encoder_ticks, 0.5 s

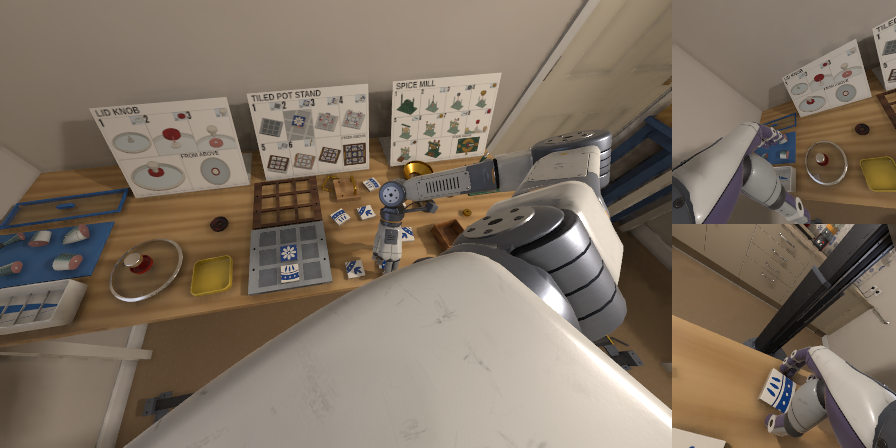R joints 29 77 -70 112 100 -70 -116, 247 -333 15, 0 0 -100, -76 65 0, 64, tips 15 7 124, 24 87 126, 6 87 126, -10 40 66, -21 39 60. L joints 91 60 -58 113 74 -97 47, 522 275 448, 0 0 -100, -100 0 0, 96, tips 15 12 123, 21 -106 124, 4 -106 125, -13 -107 122, -28 -104 102. Torso joints 783. Base. Head -35 57. Camera 107 -40 661, 44 -31 -84, -57 -82 0
2380,2927,1247,3322,3187,1251,726,64,15,7,124,24,87,126,6,87,126,-10,40,66,-21,39,60,3086,2731,1391,3337,2895,945,2587,96,15,12,123,21,-106,124,4,-106,125,-13,-107,122,-28,-104,102,783,0,0,2048,1650,2699

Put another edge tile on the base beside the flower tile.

2379,2928,1247,3324,3186,1252,726,43,15,19,125,24,75,126,6,74,126,-10,40,66,-21,39,59,3086,2731,1392,3337,2895,945,2587,96,15,12,123,21,-106,124,4,-106,125,-13,-107,122,-28,-104,102,783,0,0,2048,1650,2699
